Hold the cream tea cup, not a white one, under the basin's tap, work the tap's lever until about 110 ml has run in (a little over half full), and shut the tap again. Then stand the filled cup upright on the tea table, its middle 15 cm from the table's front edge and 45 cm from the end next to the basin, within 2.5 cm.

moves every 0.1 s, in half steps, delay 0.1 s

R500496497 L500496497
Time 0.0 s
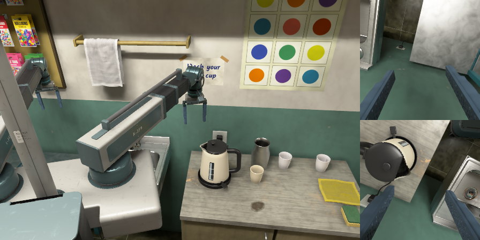C533 R513693540500600500402500479080e501630517 L324693582500600500402500480080e329630558

R501496499501504501500 L500496494503500500500
R503496500504510502500 L500496492506502503500
R507496502507520502500 L501496486512504508500
R513496502511528503500 L502492482521508511500
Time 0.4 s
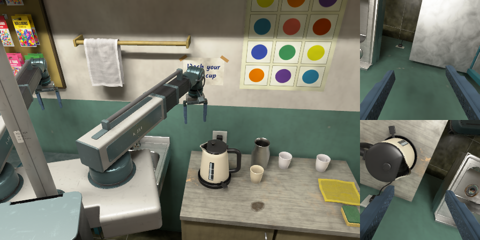C533 R513693540500600502401500485080e502630517 L324693582498600503402499481080e330630556

R520494504514540506500 L499488482528510515500
R525492507517550509500 L496482484532512520500
R528492510518558511500 L493472490536514524500
R531490510519560512500 L490464495538514527500
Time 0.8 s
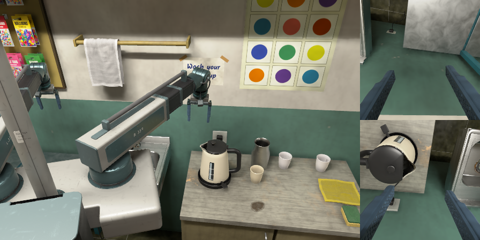C533 R518692542496599513401494516080e506630513 L324690579487596524401490488080e336630542

R532486508521562514500 L487454501540516529500
R535484506522562515500 L487446504540518529500
R537482504521562516500 L490438507538518530500
R537482504520562519500 L495432510538518530500
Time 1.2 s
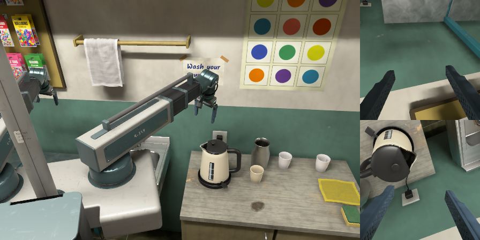C533 R525690544496595529420479556080e513630506 L322681579473581552404472494080e342630524

R539480505519562521500 L500428511537520531500
R540478502520562522500 L504424510535520530500
R541476500522560524500 L511418509535520530500
R543474496522558524500 L517416506534522531500
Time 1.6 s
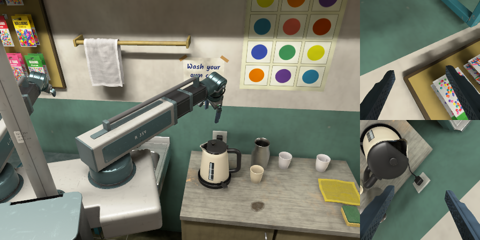C533 R534686545498589545457459581080e518630499 L322666582467557575412452498080e346630512

R544472495521558526500 L524414505533524533500
R544472495523558528500 L531414504533524533500
R546470493521558529500 L540414502531524531500
R546470491521556529500 L545416499531526531500
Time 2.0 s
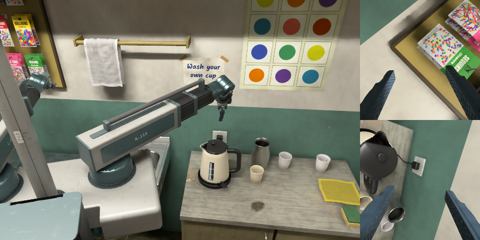C533 R543681545503581558503442581080e524630491 L328649584471530591426433498080e349630503

R547468486524556529500 L551418494531528531500
R550466484526554531500 L558422490530528530500
R549466482527552532500 L564426484528528531500
R550466478525552534500 L572432480528530531500
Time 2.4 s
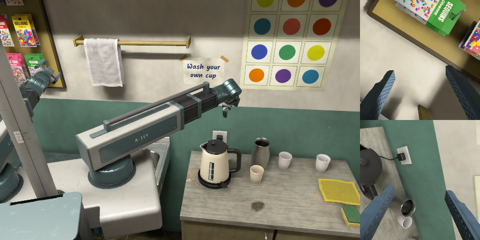C533 R554675542511572569548435559080e528630484 L341633583486504599442418496080e351630497

R549466477528552534500 L576438476526532531500
R551464475530552535500 L580444472526532531500
R552464471530550535500 L584452467523534531500
R551464467530548535500 L588460463523534531500
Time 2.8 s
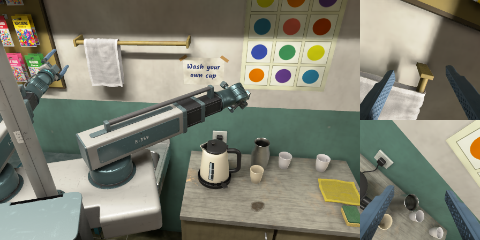C533 R564669539520562576577442527080e531630476 L355622579507487599459409491080e353630492

R551462464532548535500 L588470457521536529500
R551462461534546537500 L586478454519536529500
R550464460534544534500 L574488457516532526500
R549466458533542533500 L563494462512526522500
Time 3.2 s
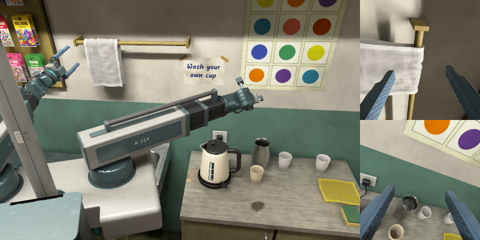C533 R575662532532551580592464485080e534630468 L374616570536478591477404485080e354630489

R541468462530536530500 L545496469509520516500
R534474466527528524500 L531498477507514510500
R525480474519522518500 L516500485503508506500
R515484481514516512500
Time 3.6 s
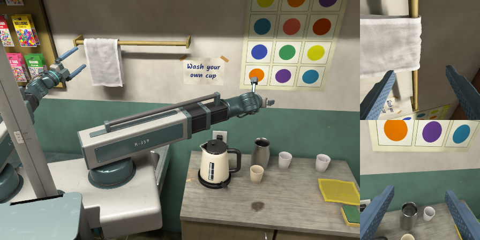C533 R585656524543542580589491456080e536630462 L385616564552477582487403481080e355630488

R506488489508508506500 L497498497500502500500
hold
hold
R499498499500500500500
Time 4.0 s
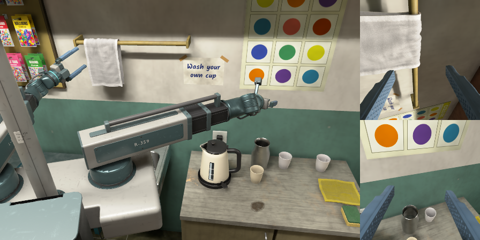C533 R587655521547539579586500449080e536630460 L386616563554477581487403481080e354630488

hold
hold
L497496497
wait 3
R499498499 L496500498
R499504499e500506500 L496504498e500506500
R497512497e500514500 L497512497e500514500
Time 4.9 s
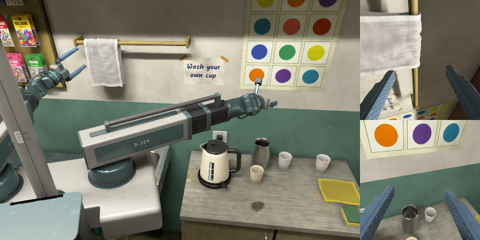C533 R587655521547539579586500449080e536630460 L386616563554477581487403481080e354630488

R497520497e499524499 L497520497e501524499
R499526499e500530500 L499526499e500530500
R499532499e500536500 L499532499e500536500
R499538499e500540500 L499540499e500540500
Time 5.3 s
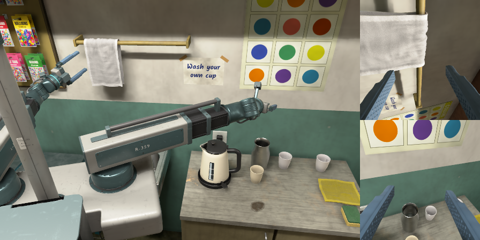C533 R587659521547539579586500449080e536634460 L386620563554477581487403481080e354634488

R499546499e500544500 L497546497e500544497
R499552499e501544501 L497552497e500544497
R497554497e500544503 L497554497e499544499
R496550498e499544501 L499550499e500544500
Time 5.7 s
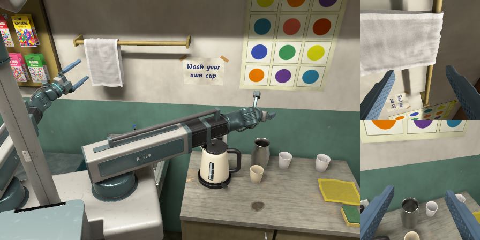C533 R588670521546540579586500449080e536644460 L386632563554478581488402482080e354644487

R497548500e499544501 L499548499e500544500
R499546499e500544500 L499546499e500544500
R499548499e500544500 L497548497e500544500
R497548497e500544500 L497548497e500544500
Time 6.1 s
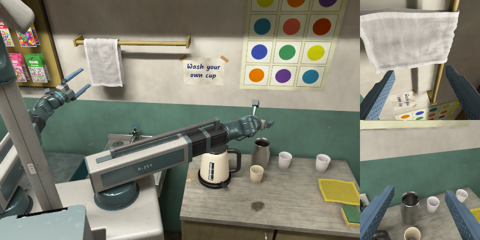C533 R587681521546541579586500449080e536654461 L386642563554479581488402482080e354654487

R497546497e500544500 L497546497e500544500
R499546499e500544500 L499546499e500544500
R499546499e501544501 L499548499e500544500
R499548499e501544501 L499548499e500544500
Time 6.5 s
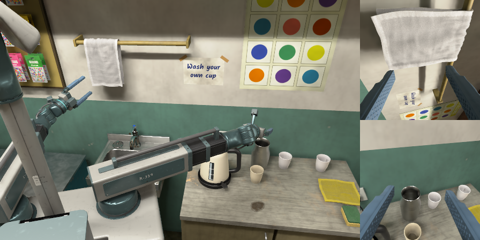C533 R587691521546541579586500449080e536664461 L386652563554479581488402482080e354664487

R499548499e500544500 L497548500e500544500
R499548499e501544501 L499548499e500544500
R499546499e500544500 L497546497e500544500
R497546497e500544500 L497546497e500544500
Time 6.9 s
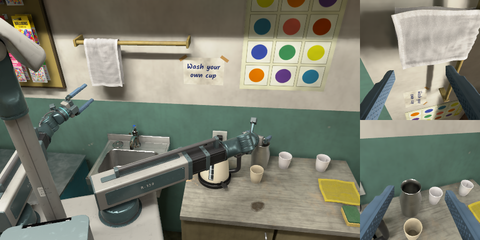C533 R587701521546541579586500449080e536674461 L386662563554479581488402482080e354674488

R497546497e500544500 L499546499e500544500
R499548499e500544500 L499548499e500544500
R499548499e501544501 L499548499e500544500
R499546499e500544500 L497546497e500544500
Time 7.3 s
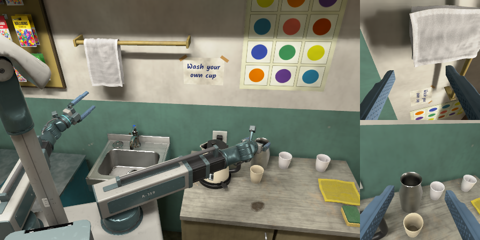C533 R587711521546541579586500449080e536684460 L386672563554479581488402482080e354684487

R499546499e500544500 L497546497e500544500
R499548499e500544500 L499548499e500544500
R499546499e500544500 L497546500e500544500
R499546499e500544500 L499546499e500544500
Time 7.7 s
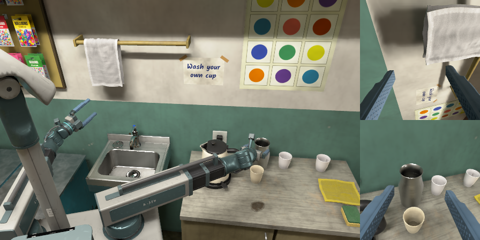C533 R587719521546541579586500449080e536694461 L386680563554479581488402482080e354694487

R499546499e500544500 L499548499e500544500
R499548499e500544500 L499550499e500544500
R499546499e500544500 L499546499e500544500
R496548498e499544501 L497546497e500544500
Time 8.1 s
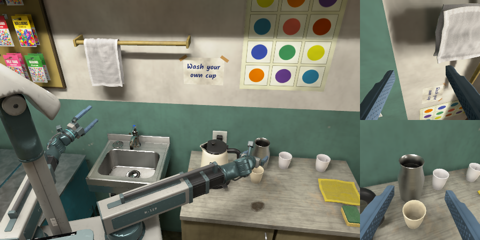C533 R587731521546541579586500449080e536704461 L386692563554479581488402482080e354704487

R497546497e499544501 L499546499e500544500
R499544499e500544500 L499546499e500544500
R499542499e500544500 L499542499e500544500
R499536499e499544499 L499534499e501544501
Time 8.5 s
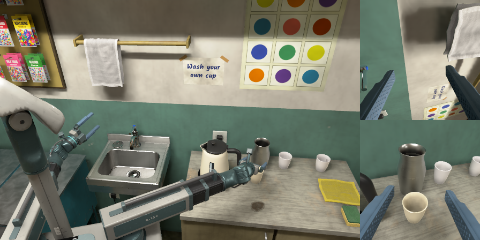C533 R587739521546540579586500449080e536714460 L386700563554478581488402482080e354714488

R499526499e499534499 L499526499e501534501
R499518499e500522500 L499518499e500522500
R499510499e500514500 L497510497e500514500
Re500508500 L496504498e500508500
